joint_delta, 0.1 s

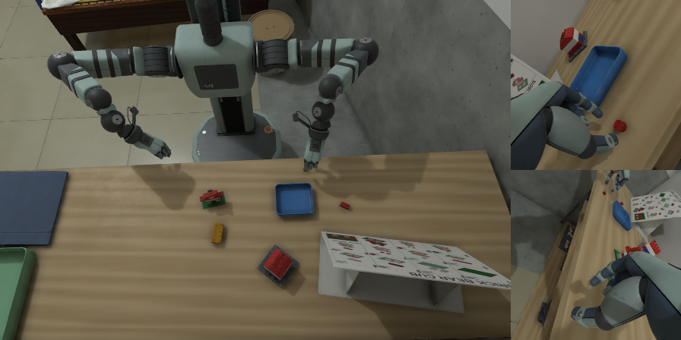R joints 145 73 51 130 49 -27 -90, 377 -201 63, 2 4 -100, 36 93 5, 21, tips 12 15 105, 13 62 105, 5 37 62, -8 34 55. L joints 150 81 47 130 64 5 -57, 430 307 43, 4 -1 -100, -97 26 -4, 16, tips 12 -20 104, 13 -59 105, 5 -36 62, -8 -34 55. Torso joints 535. Base. Camera 911 158 1037, -42 -3 -91, 2 100 -4

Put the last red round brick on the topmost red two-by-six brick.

R500500500500500500500499t500500500i500500500m500500500r500500500 L488465492525507561612499t500500500i500500500m499500500r500500501 B500500500
